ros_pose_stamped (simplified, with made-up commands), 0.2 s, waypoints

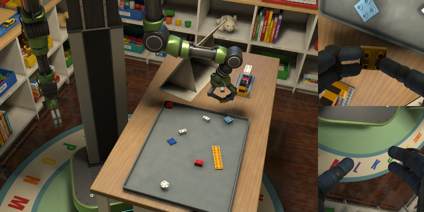R -78 -252 627, 38 8 -92, 90 19 39, 45, tips 0 -32 145, 12 30 147, -12 30 147. L 213 536 873, 10 22 -97, -33 -91 -24, 20, tips 0 18 128, 12 -19 130, -12 -19 130. Base. Camera 1442 -87 1989, -73 19 -65, 24 97 1
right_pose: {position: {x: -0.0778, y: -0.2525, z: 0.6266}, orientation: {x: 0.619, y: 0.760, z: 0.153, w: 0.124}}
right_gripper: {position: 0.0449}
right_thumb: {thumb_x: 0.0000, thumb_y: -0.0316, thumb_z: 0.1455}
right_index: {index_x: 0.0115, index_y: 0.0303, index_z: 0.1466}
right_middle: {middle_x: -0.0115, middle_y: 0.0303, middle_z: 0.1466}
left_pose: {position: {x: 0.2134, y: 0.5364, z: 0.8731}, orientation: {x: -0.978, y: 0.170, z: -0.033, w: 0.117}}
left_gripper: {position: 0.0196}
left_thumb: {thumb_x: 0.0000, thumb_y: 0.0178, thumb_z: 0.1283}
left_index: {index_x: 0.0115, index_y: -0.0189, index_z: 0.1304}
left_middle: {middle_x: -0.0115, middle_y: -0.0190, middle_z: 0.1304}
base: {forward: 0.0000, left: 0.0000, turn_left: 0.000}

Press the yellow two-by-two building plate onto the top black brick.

right_pose: {position: {x: -0.0779, y: -0.2529, z: 0.6265}, orientation: {x: 0.620, y: 0.759, z: 0.155, w: 0.126}}
right_gripper: {position: 0.0454}
right_thumb: {thumb_x: 0.0000, thumb_y: -0.0325, thumb_z: 0.1452}
right_index: {index_x: 0.0115, index_y: 0.0307, index_z: 0.1467}
right_middle: {middle_x: -0.0115, middle_y: 0.0307, middle_z: 0.1467}
left_pose: {position: {x: 0.1642, y: 0.6025, z: 0.8799}, orientation: {x: -0.964, y: 0.241, z: -0.015, w: 0.112}}
left_gripper: {position: 0.0049}
left_thumb: {thumb_x: 0.0000, thumb_y: 0.0143, thumb_z: 0.1264}
left_index: {index_x: 0.0115, index_y: -0.0156, index_z: 0.1291}
left_middle: {middle_x: -0.0115, middle_y: -0.0157, middle_z: 0.1291}
base: {forward: -0.0003, left: 0.0002, turn_left: 0.000}
